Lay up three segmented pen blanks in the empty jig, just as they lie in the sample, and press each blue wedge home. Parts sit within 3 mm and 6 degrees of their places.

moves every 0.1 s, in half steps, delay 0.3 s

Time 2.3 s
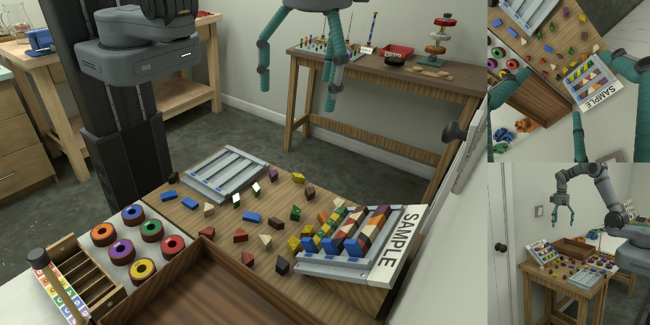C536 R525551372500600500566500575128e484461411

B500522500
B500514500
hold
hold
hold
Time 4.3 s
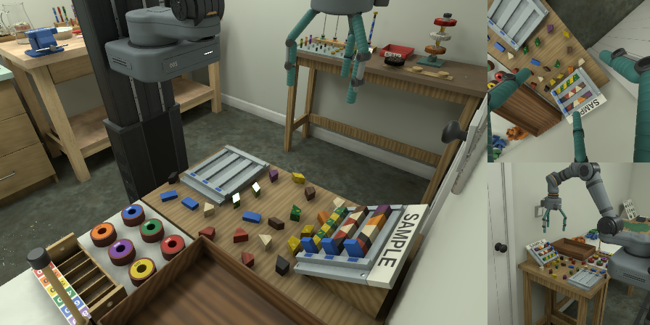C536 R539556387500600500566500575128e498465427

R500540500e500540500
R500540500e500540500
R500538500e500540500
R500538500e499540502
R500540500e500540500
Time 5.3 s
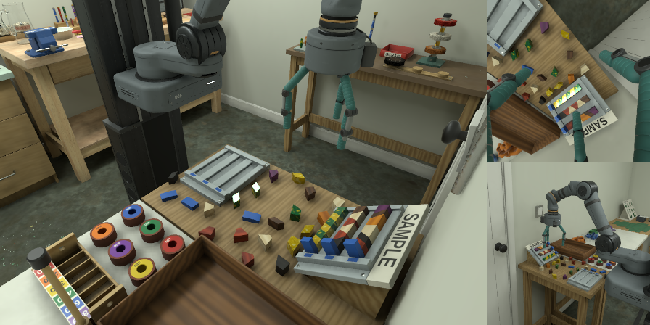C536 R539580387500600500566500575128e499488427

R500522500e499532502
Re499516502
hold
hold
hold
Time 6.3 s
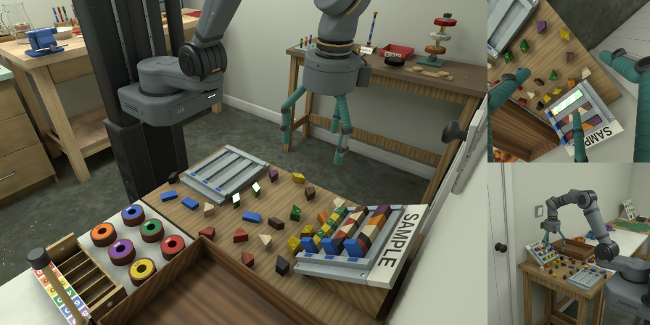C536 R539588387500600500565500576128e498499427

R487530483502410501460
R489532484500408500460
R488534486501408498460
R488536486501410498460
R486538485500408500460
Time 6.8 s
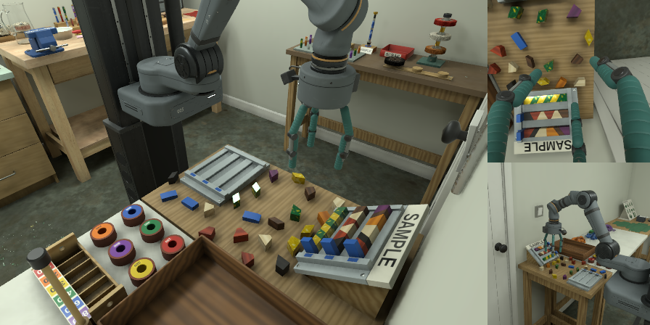C536 R536595384499600500499500600092e497500423

R486538485500408500500
R488540486500408500500
R487542483500408500500
R487544483500410500500
R489546484501412498500
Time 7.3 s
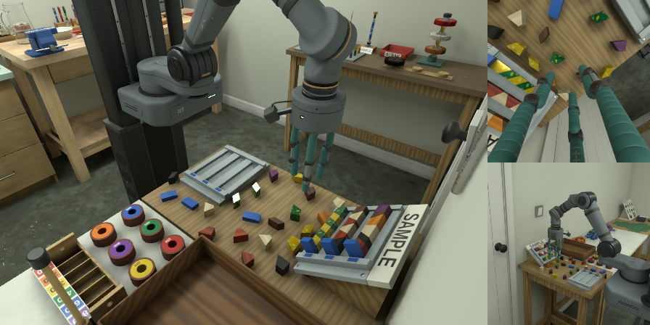C536 R533604380500600501429499570051e496502416

R490540489499428497500
R492530493498448499500
R498514496500472500500
R498506499
hold
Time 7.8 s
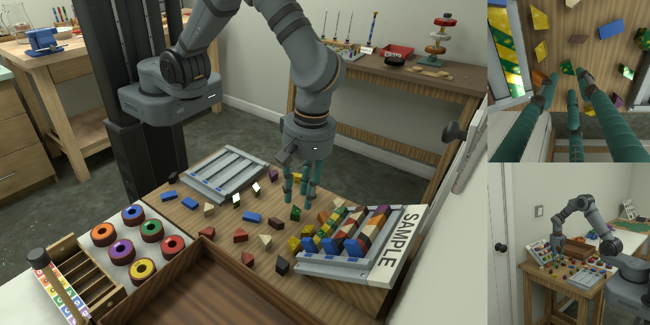C536 R529616376500600501400500491038e496506408

hold
R498512499499498502500
R497526498
R498528499
R500520500
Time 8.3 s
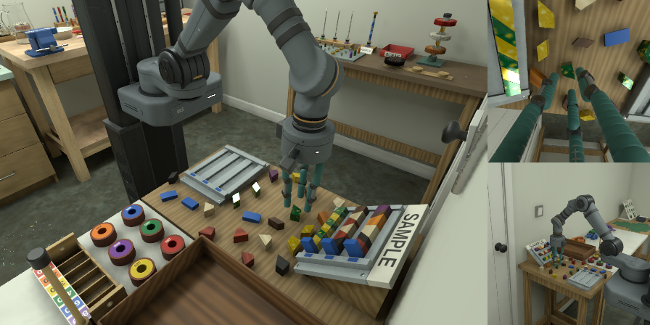C536 R529618376500600501401500483038e496507407

R500510500
hold
hold
hold
R500500500500500500485
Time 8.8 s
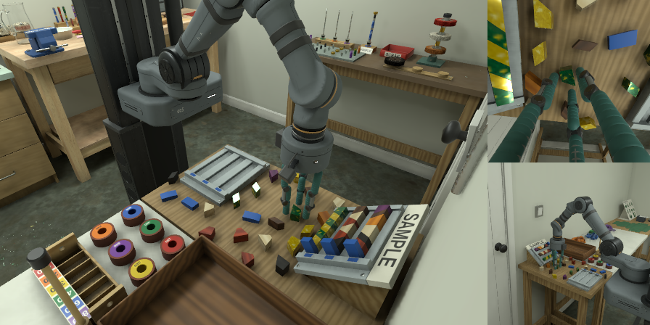C536 R529623376499600500402499483038e498510405

hold
hold
hold
hold
hold
R500492500500500500496
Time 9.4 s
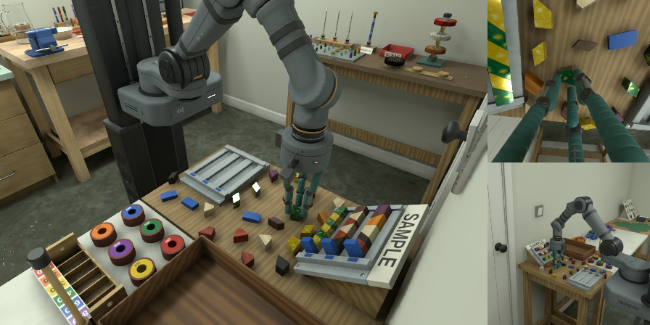C536 R529623376499600500402499483027e498510405

R502480501
R502468501
R499458502
R493460508500512500500
R484476519500532500500
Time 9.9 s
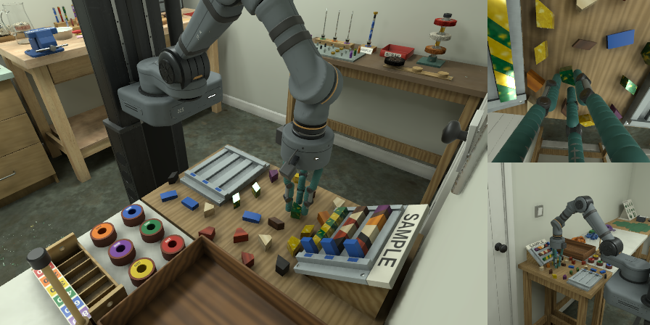C536 R529620376499600500402499483026e497509406

R474488531502558501500
R465490547502584501500
R458492554502598501500
R455494555500600500500
R454494557502602501500
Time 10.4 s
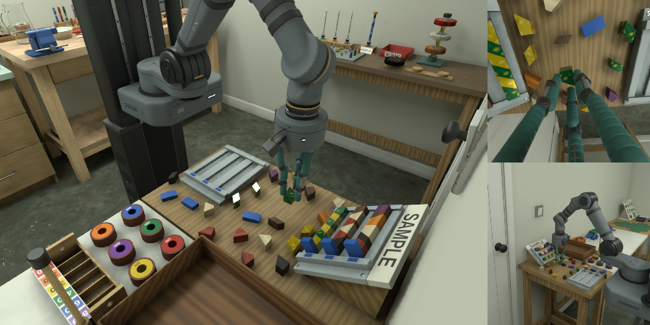C536 R526613379499600500400499507026e492503411

R456494558502602501500e482478550
R457496556502604501500e484480554
R457498556501602503500
R454500557501602503500
R455500555502602501500
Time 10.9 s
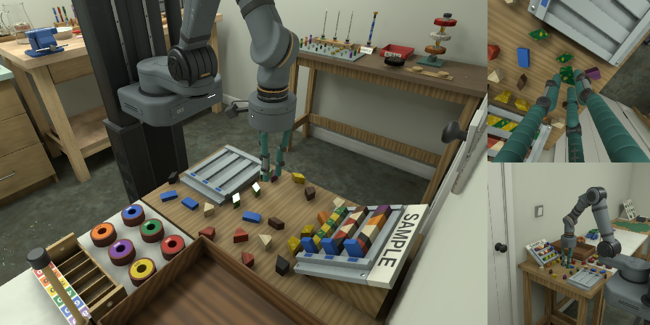C536 R513611396501600501456500590026e485494424

R462500547502588501500
R471500536502568501500
R476500528502554501500e503498537
R478502524502548501500e514500543
R478502529501550503500e513502545
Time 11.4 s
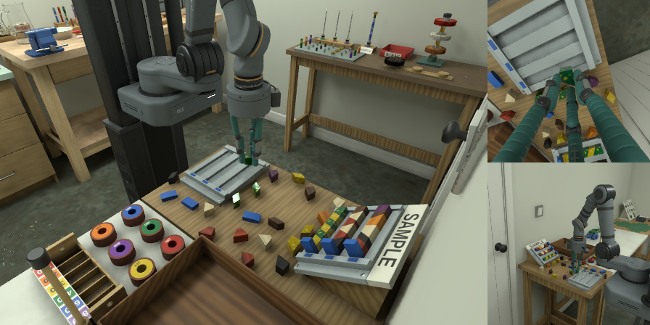C536 R501611410501600500544499590026e479490438

R472502535501562503500e509502552
R466502540499572502500e505500554
R462504547499584502500e498500555
R457506551501594503500e493502559
R461508546501586503500e491504550
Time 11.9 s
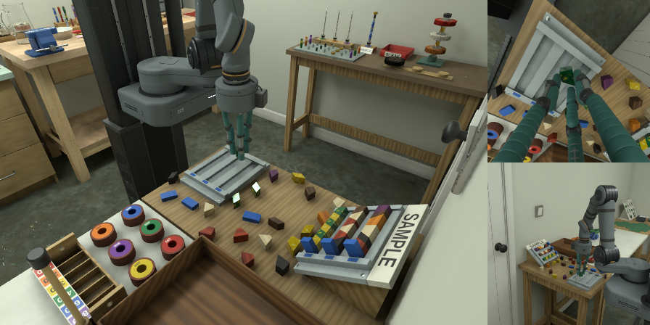C536 R495611419502600501584498554026e481490450

R469508535501566503500e492502533
R483506520501540503500e493502519
R494502506502516501500
hold
R500500500
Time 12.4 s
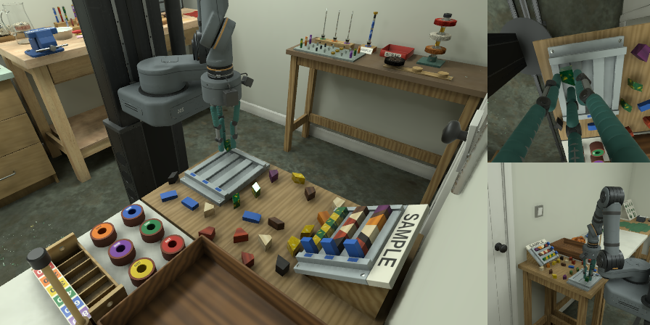C536 R485613430502600499599498488026e478490463

hold
R498510499
R498526499499498502500
R498532499e504516474
R499526497e500516484
R499516502e500512493
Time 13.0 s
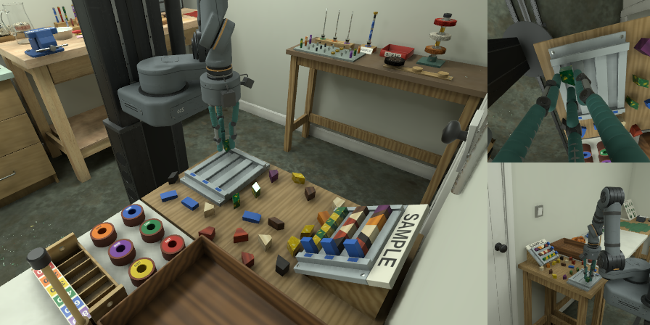C536 R485614431501600500598499481026e478491463

R502508504e500508500
R504504505e501504503
hold
hold
R500500500500500500512
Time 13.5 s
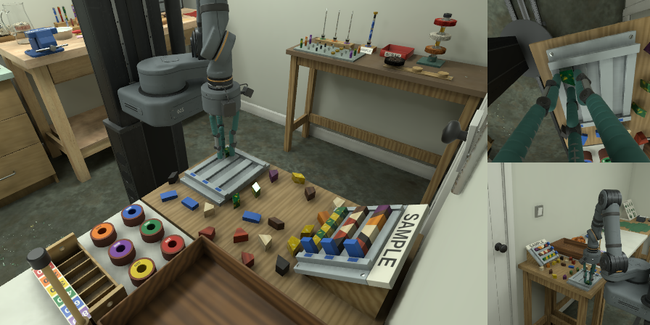C536 R484620431501600499598499481026e479494459

hold
hold
hold
hold
R500494500
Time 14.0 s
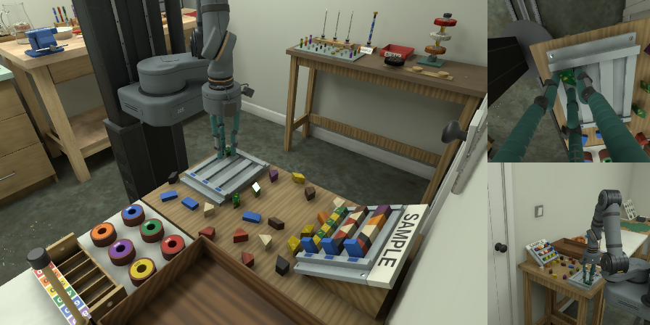C536 R485620431501600499598499481035e479494459

R502486501
R502478501e493496526
R500472500e491494534
R514474492500492500500e499498521
R540482475500478500500
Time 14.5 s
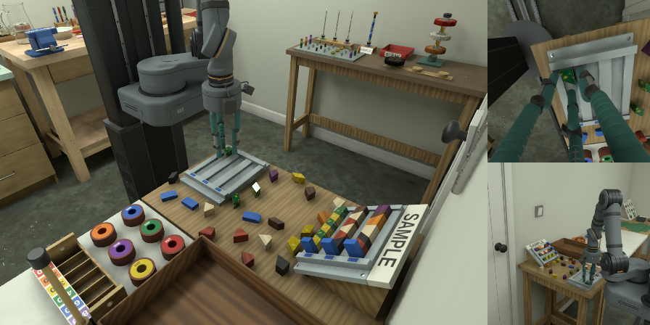C536 R485618431501600499598499481038e478493461

R571490459502462501500
R597496444500450500500
R610500438500444500500
R613504437501442498500
R616510435499440497500
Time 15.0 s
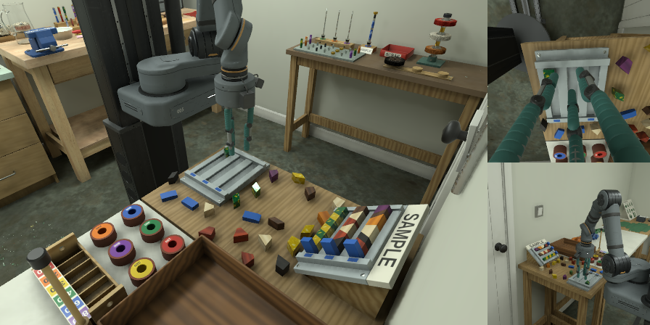C536 R496613425500600500600500502038e481494463

R614514435500442496500
R599518443500448496500
R579520454499458497500
R547514472499474497500
R519506488
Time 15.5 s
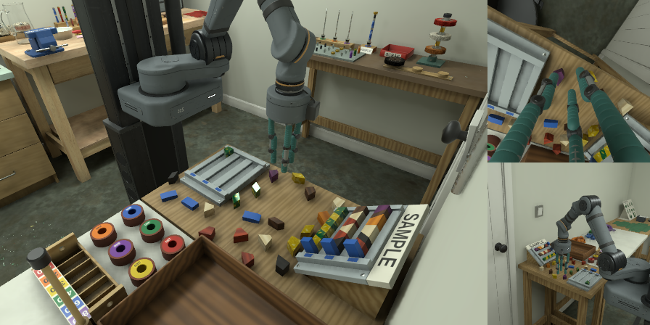C536 R527615408500600501584500554038e499503447

hold
hold
R500504500
R500516500e501510503
R498528499499498497500
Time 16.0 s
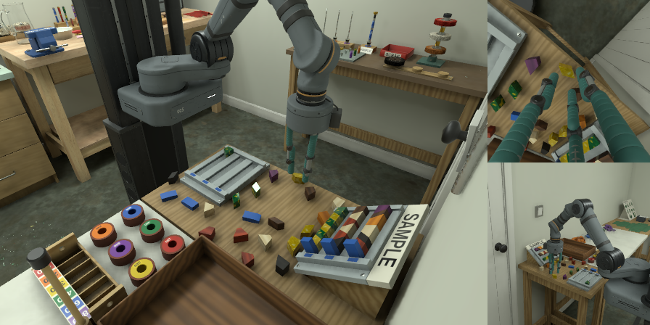C536 R535617403500600501575499566038e506508439

R498528499
R498520499
R500510500
hold
hold
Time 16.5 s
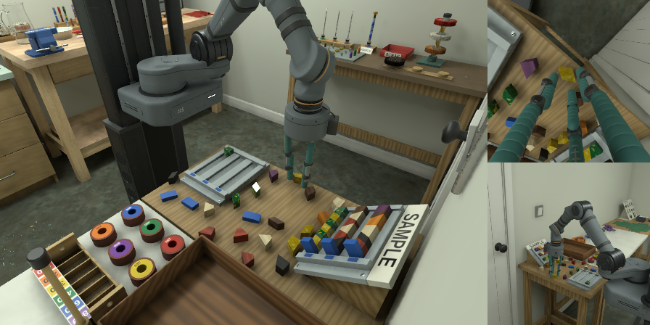C536 R535623403502600501574498567038e506511439

hold
R500500500500500500485
hold
hold
hold
hold
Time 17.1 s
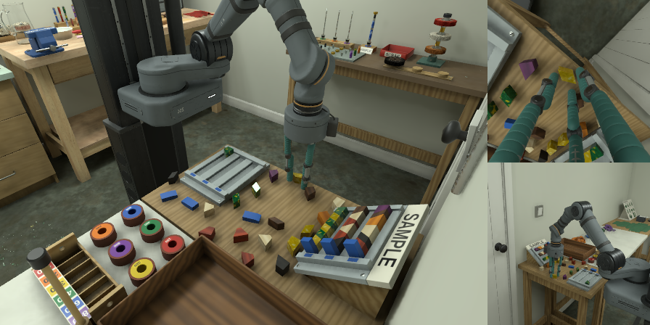C536 R535623403502600501574498567036e506511438

hold
R500498500500500500495
R500486500
R500472500
R500460500
R496458502500502500500
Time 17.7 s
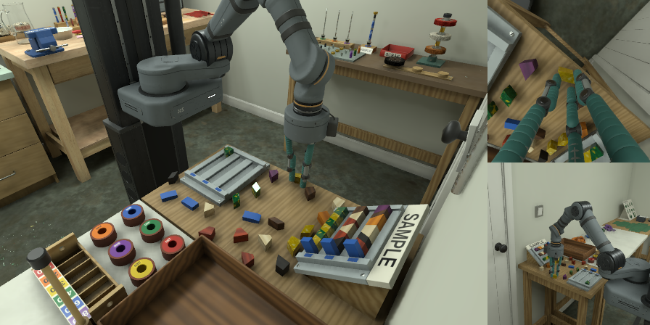C536 R535623403502600500574498567026e506511438

R471466513500516500500
R438478526500532500500
R408482540502548501500
R389486550502558501500
R382492553502562501500
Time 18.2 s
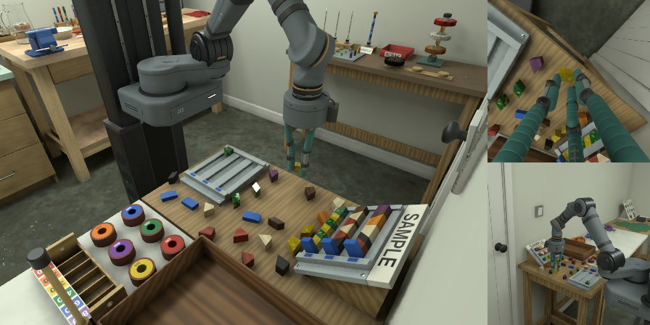C536 R534615403502600500576498565026e502505443

R382496553502562504500
R380502552502562504500
R384508549502560504500
R401512545502552504500
R424512534502540504500
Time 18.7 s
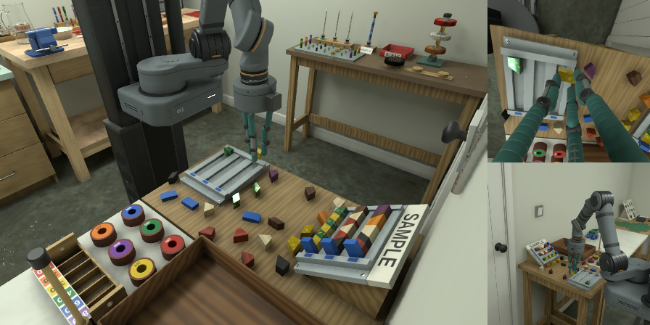C536 R503611416503600499599497515026e485495456

R459508517502522504500
R485504505
hold
hold
hold
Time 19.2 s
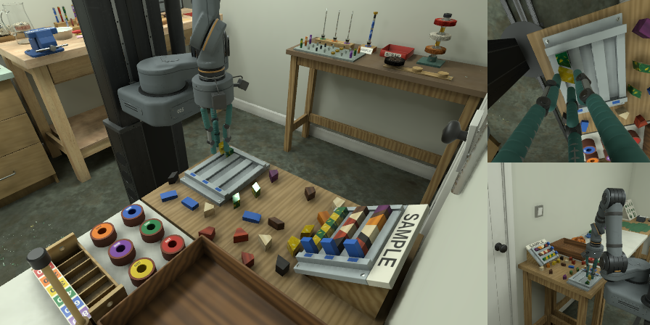C536 R480613427502600499596498474026e476492463

hold
R501516498502502497500e495512485
R501532498504504493500
R499534497
R501526498
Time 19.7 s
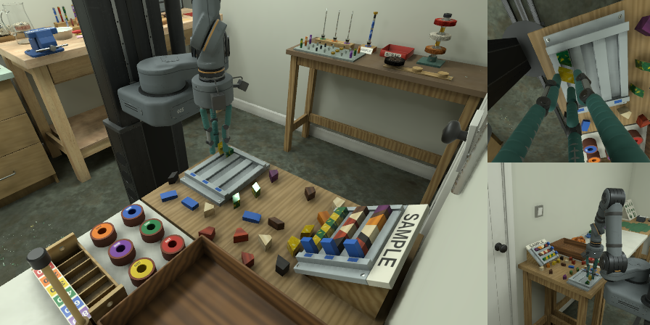C536 R480613426501600499596498473026e476492463

R502514504
R504504505
hold
R502500501
hold
